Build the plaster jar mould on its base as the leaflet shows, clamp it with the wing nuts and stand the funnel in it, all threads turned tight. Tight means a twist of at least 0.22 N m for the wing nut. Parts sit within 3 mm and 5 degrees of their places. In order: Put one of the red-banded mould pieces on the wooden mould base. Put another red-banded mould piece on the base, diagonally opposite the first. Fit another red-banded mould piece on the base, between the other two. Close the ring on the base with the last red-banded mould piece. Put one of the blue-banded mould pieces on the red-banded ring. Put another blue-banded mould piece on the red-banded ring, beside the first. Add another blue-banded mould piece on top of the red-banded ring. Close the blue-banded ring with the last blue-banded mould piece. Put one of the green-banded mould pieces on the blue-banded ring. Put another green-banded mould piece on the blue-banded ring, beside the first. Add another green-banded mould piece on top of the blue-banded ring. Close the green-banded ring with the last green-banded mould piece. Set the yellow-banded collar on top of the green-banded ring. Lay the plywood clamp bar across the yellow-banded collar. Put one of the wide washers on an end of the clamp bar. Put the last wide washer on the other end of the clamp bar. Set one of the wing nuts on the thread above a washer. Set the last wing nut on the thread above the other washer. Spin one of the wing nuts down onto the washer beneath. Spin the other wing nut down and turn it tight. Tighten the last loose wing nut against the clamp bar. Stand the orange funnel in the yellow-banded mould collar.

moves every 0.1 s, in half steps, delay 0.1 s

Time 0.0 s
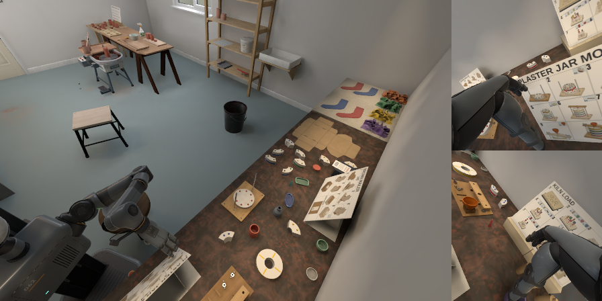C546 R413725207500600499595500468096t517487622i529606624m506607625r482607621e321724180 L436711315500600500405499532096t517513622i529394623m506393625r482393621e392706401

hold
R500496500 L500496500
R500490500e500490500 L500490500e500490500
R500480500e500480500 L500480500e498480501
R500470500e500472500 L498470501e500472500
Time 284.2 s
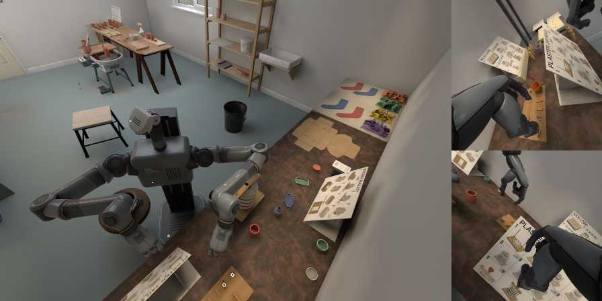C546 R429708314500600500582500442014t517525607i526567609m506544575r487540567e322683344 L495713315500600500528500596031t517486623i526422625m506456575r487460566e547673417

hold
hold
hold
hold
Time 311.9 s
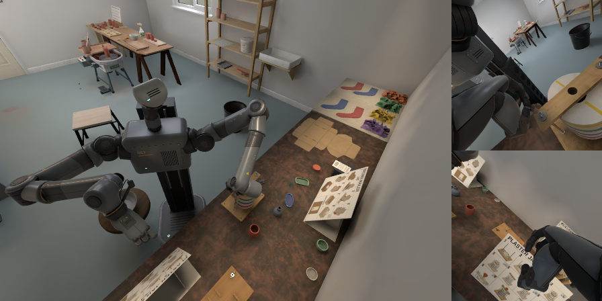C546 R429678315500600500582500442014t517525607i526567609m506544575r487540567e322653344 L517718388499600509564507424000t517463607i524448609m506456566r487459559e539622433

L500524500
L498518501
L497510502
L495506504
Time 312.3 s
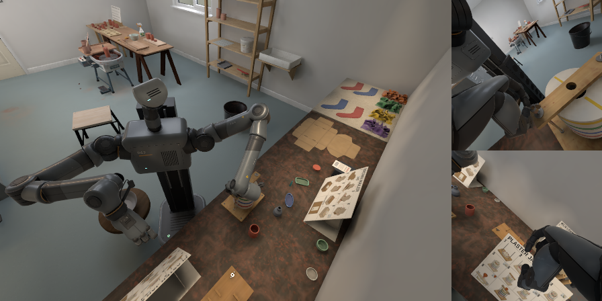C546 R429678315500600500582500442014t517525607i526567609m506544575r487540567e322653344 L516723388499600509564508424000t517463607i524448609m506456566r487459559e541625432

L497506502
L500504500
L502502496
L502502499
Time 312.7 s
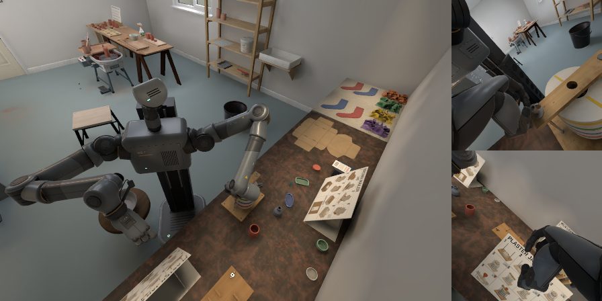C546 R429678315500600500582500442014t517525607i526567609m506544575r487540567e322653344 L516724389499600509564507424000t517463607i524448609m506456566r487459559e541626432

L502500503
L501500502
L502500499
L502502499
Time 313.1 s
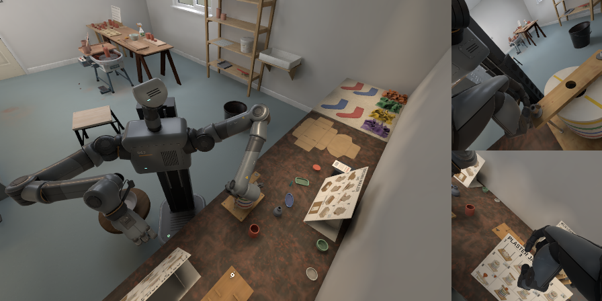C546 R429678315500600500582500442014t517525607i526567609m506544575r487540567e322653344 L516724389499600509564507424000t517463607i524448609m506456566r487459559e541626432

L501502502
hold
hold
L501502502
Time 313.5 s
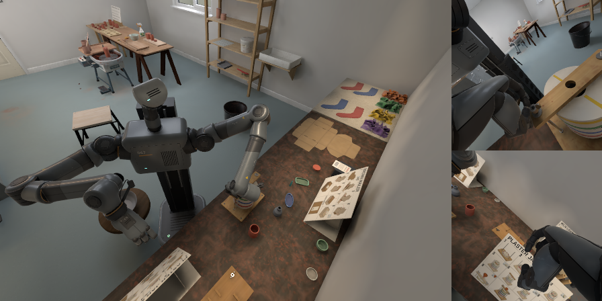C546 R429678315500600500582500442014t517525607i526567609m506544575r487540567e322653344 L516724389499600509564507424000t517463607i524448609m506456566r487459559e541626432

hold
L502504499
L502506499
L502506499
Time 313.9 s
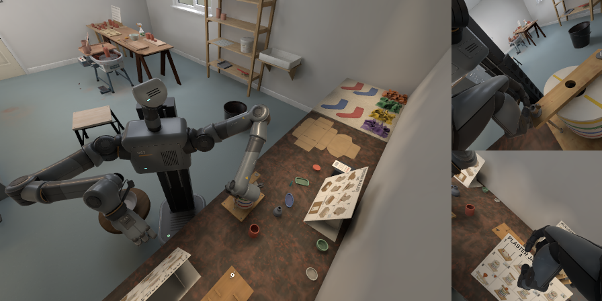C546 R429678315500600500582500442014t517525607i526567609m506544575r487540567e322653344 L516725389499600509564507424000t517463607i524448609m506456566r487459559e541627432

L503504500
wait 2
Lt500499499i500502499
Lt500500501i500501500
Lt500501500i500499500
Lt500502500i500498500
